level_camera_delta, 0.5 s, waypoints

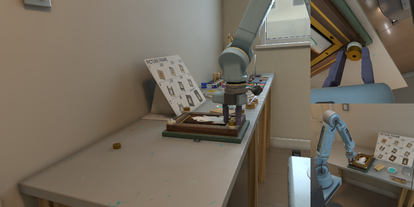R 239 237 786, 0 100 -1, 65 -1 -76, 32. Base. Camera 304, -1 20 98, 100 7 0

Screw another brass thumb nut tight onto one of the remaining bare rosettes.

R504500514501374501500 B500500500
